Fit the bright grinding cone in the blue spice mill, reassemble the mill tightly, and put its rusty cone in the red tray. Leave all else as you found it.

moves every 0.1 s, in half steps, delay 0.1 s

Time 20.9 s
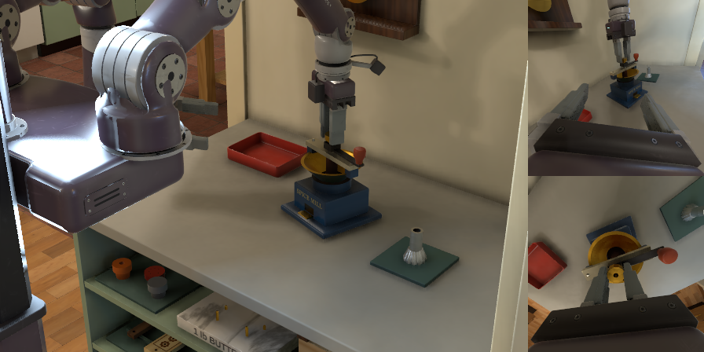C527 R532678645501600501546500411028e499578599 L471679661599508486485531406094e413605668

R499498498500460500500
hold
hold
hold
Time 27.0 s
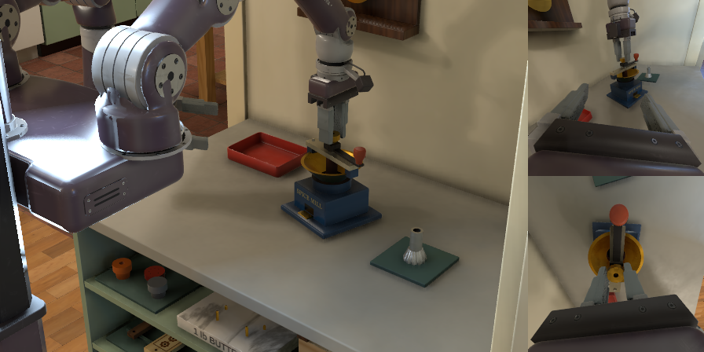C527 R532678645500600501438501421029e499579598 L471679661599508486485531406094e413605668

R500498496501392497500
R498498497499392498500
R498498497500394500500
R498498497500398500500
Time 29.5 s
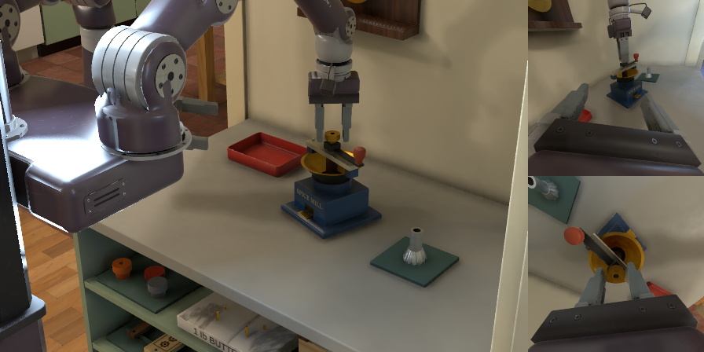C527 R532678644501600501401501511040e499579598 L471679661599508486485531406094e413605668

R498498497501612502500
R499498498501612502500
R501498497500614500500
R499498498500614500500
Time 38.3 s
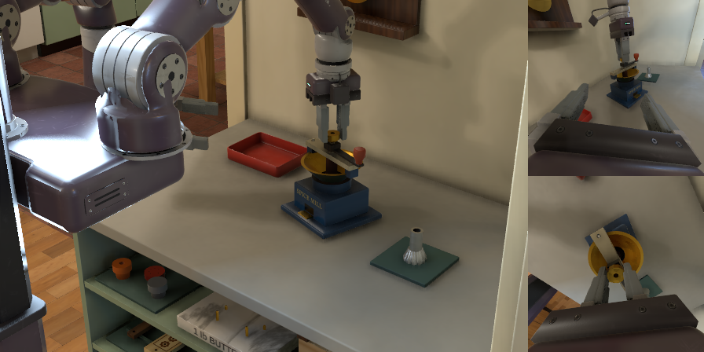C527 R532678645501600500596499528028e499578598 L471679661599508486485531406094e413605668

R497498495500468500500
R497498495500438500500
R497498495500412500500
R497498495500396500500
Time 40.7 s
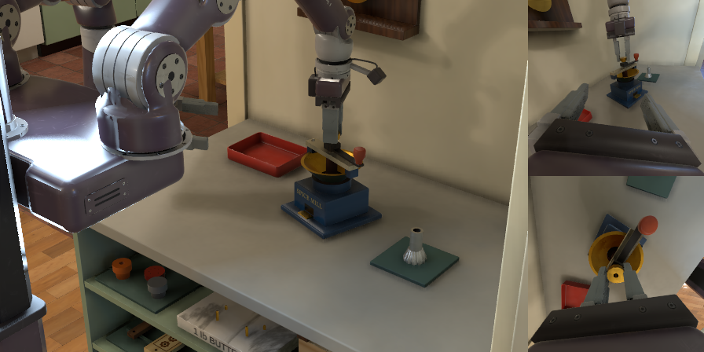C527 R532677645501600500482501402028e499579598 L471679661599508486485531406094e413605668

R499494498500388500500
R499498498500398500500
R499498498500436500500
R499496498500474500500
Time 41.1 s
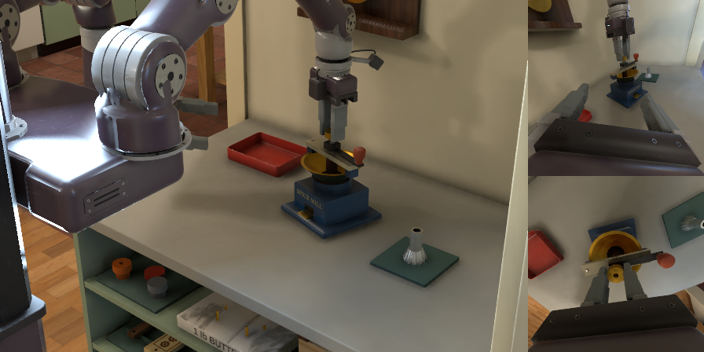C527 R532676645501600500557500418028e499578598 L471679661599508486485531406094e413605668

hold
hold
R498488497
R498478497
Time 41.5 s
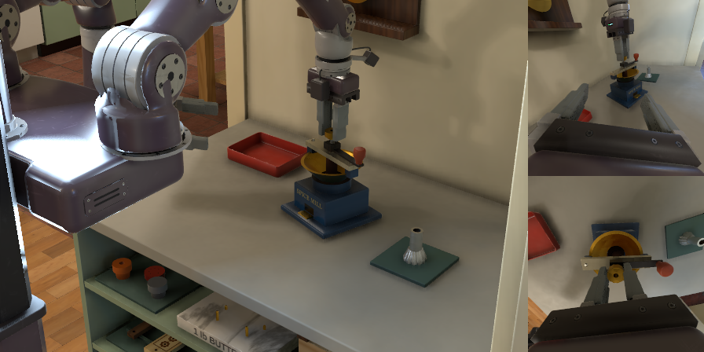C527 R532676645501600500567500425028e499578598 L471679661599508486485531406094e413605668

R498480497
hold
hold
hold
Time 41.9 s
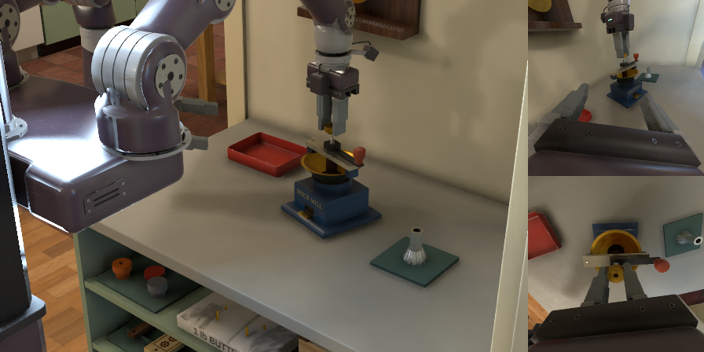C527 R531673644501600500566500425028e498576598 L471679661599508486485531406094e413605668

R486500490
R470504479502496499500
R447518465500494500500
R431534456500492500500
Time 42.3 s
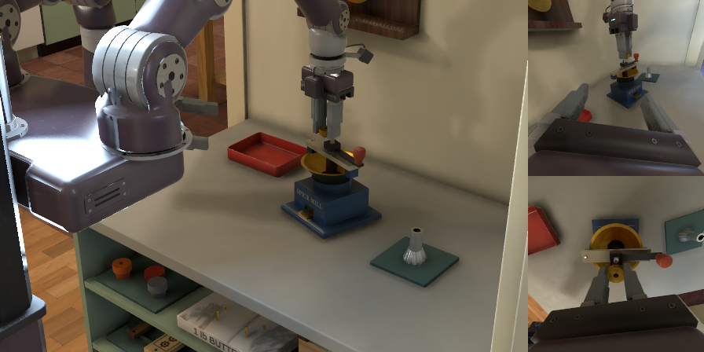C527 R527675642501600501568500426028e497573597 L471679661599508486485531406094e413605668

R422546450500490500500
R420552449498488501500
R420556449498490501500
R421558451500490500500
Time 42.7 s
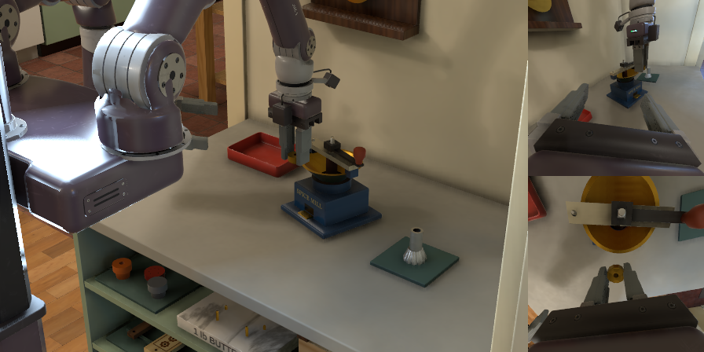C527 R511685632501600500573499432028e491570597 L471679661599507486485531406094e413605668

R422560450500490500500
R424562452500490500500
R426566452500488500500
R429568456501488502500
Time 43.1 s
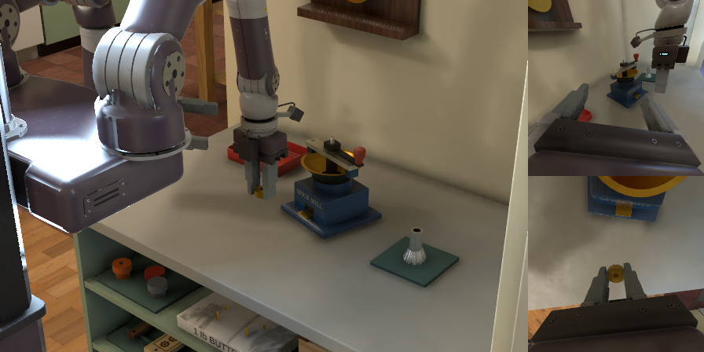C527 R495699623502600500578499437028e485575600 L471679661599508486485531406094e413605668

R436568460501490502500e476554525
R447568465500492500500
R468560476500494500500
R487548487
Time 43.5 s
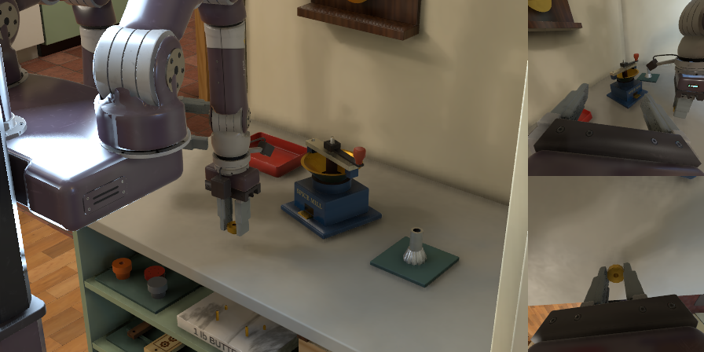C527 R482714615501600500582499443028e478586604 L471679661599508486485531406094e413605668

R497532495
R499522498
hold
R501504497
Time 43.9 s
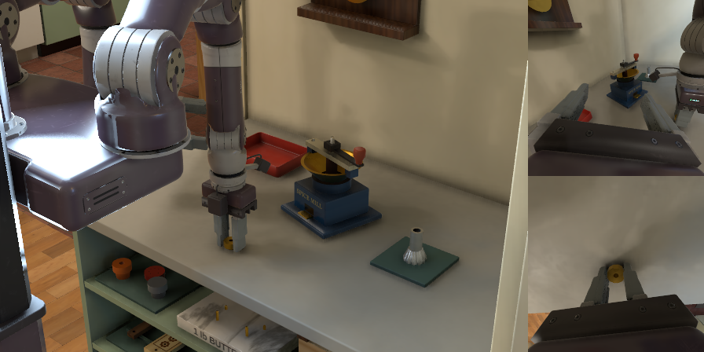C527 R481720615501600500582499443028e477594603 L471679661599508486485531406094e413605668

hold
hold
R501504497500500500516
hold
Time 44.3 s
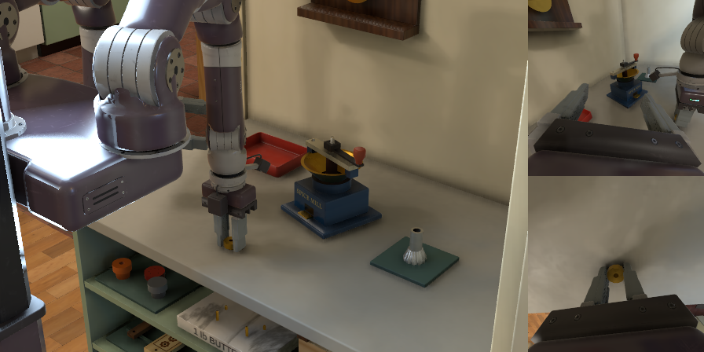C527 R481720615501600500582499443028e477594603 L471679661599508486485531406094e413605668

hold
R500498500
R500488500
R500470500
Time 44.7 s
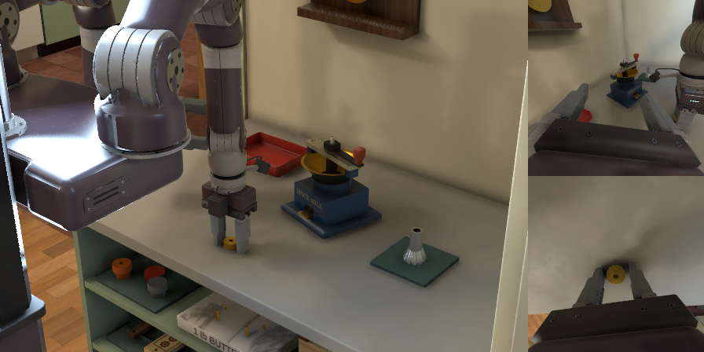C527 R481721615501600500582499443044e477595603 L471679661599508486485531406094e413605668

R496458498502498499508
R490458492503496501500
R488460493507498500519
R490458499517500501500e490462470
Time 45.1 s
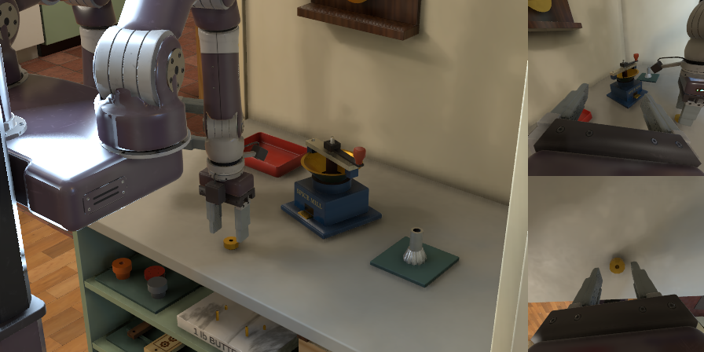C527 R480713614501600502583500445067e476587602 L471679661599507486485531406094e413605668

R501458509526504500516e493464457
R516458518532510498500
R529460526534512497506
R538462533534508497500
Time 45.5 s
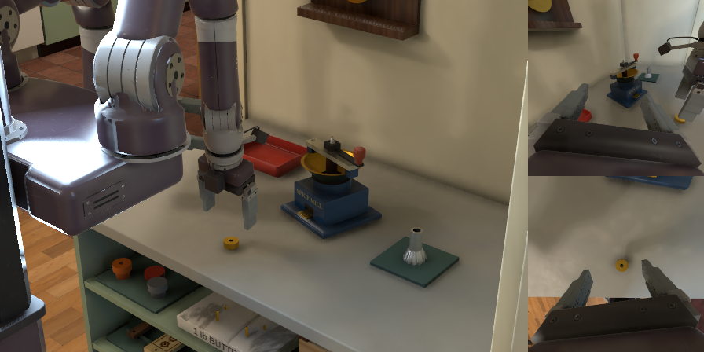C527 R482704618503598522581511442094e475580594 L471679661599507486485531406094e413605669

R534464535534498497500
R523466533532486498500
R511468531531478499500
R501470528529474500500
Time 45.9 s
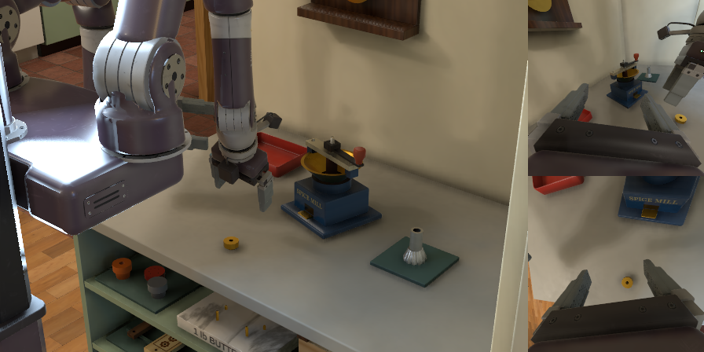C527 R488696625502590544583523450094e481576589 L471679661599508486485531406094e413605669

R495472525527472504500
R488472522526470507500
R490470525526470507500
R496464534525470505500
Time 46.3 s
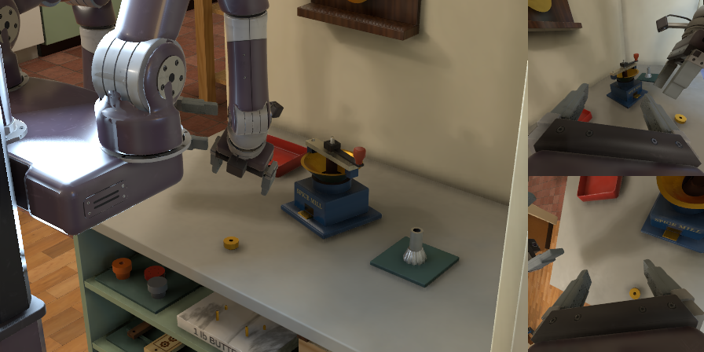C527 R487690630489580560591533473094e486576586 L471679661599508486485531406094e413605669

R503460538525470503500
R512458540525470503500
R519458540524470501500
R525458539522470498500
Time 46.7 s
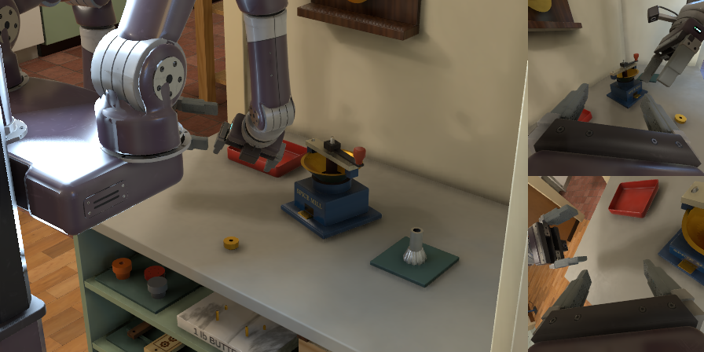C527 R488682639473568569593537500094e492576585 L471679661599508486485531406094e413605669

R532458534523470495500
R540460529521468491500
R550464522516468487500
R560470516511468484500
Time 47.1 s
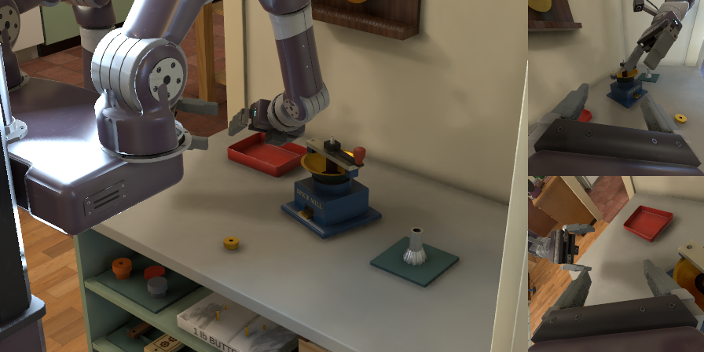C527 R495674646460559570592530526094e499576584 L471679661599508486485531406094e413605668

R572478508508470478500
R586484504505474475500
R595492500500478471500
R599496495498482471500
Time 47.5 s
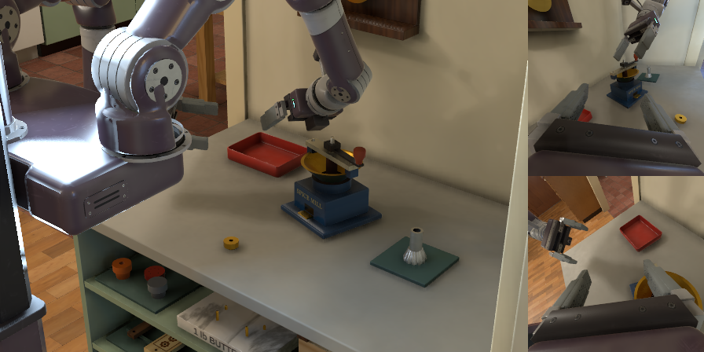C527 R512670648456563564587514547094e506578583 L471679661599508486485531406094e413605668

R588500496497486473500
R567504497499490479500
R540504500500494486500
R516500499500500493500
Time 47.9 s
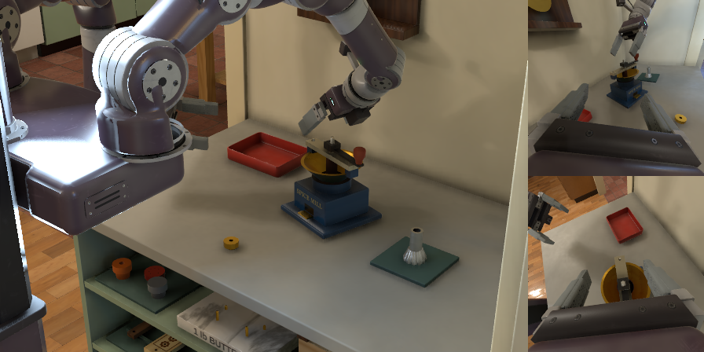C527 R529671647461571559583500555094e512581582 L471679661599508486485531406094e413605669

R502498499
hold
hold
hold
hold
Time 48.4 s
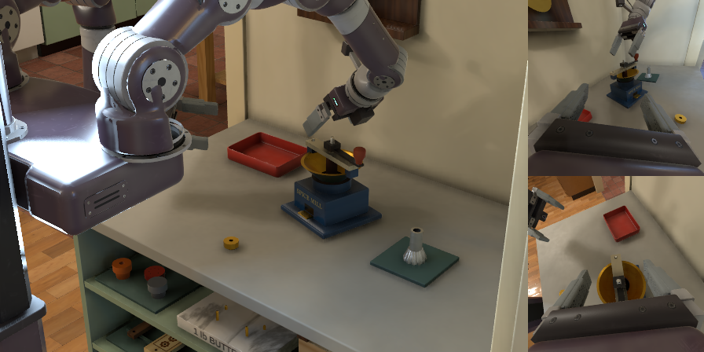C527 R530671647463572559584499555094e512582581 L471679661599508486485531406094e413605669

hold
R497512499500500500460
R497528499500498500460
R497536499500498500460
R497534499500500500484
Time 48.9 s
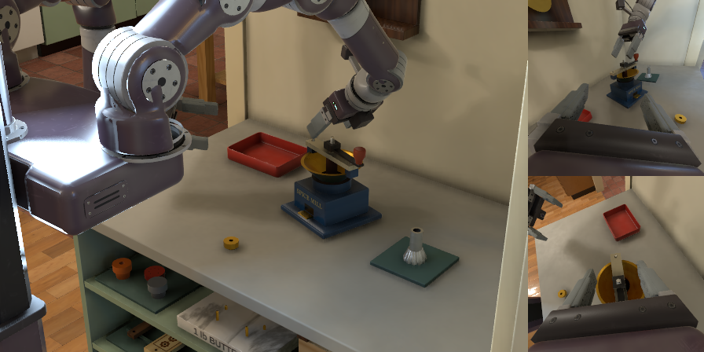C527 R530674647462572559583499555058e513584582 L471679661599508486485531406094e413605669

R499524498
R499516498
hold
hold
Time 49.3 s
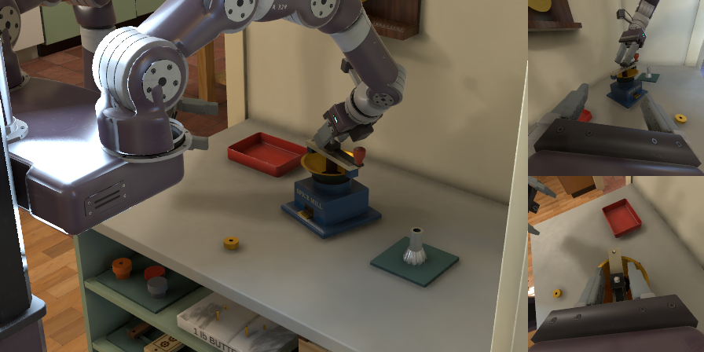C527 R530680647462572558583499555042e514589583 L471679661599508486485531406094e413605669

R499498498
R499498498502500499460
R499498498502500499460
R499498498500500500470
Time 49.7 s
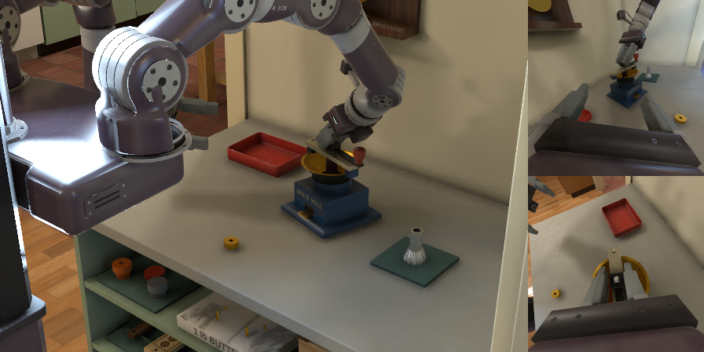C527 R530680648462572559583498555023e514589583 L471679661599508486485531406094e413605669

hold
R499490498
R499472498
R499460498
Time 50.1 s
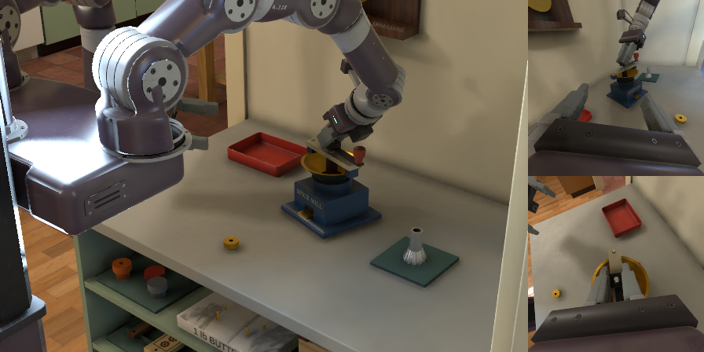C527 R530679648462572559583499555023e514589583 L471679661599508486485531406094e413605669

R499456498
R499466498
R499482498
hold
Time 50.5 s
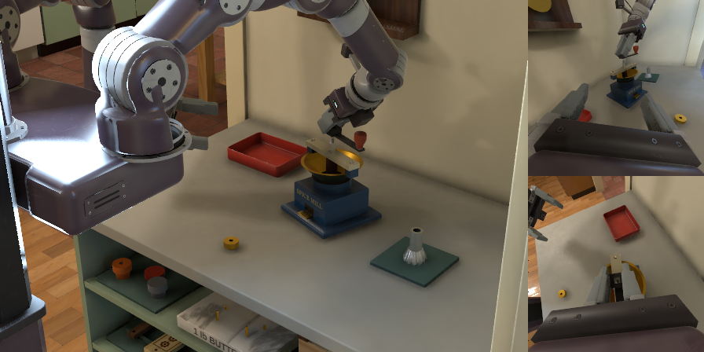C527 R530672648462572559583498555023e513583582 L471679661599508486485531406094e413605669

hold
hold
R498492482
R499490465499502498500
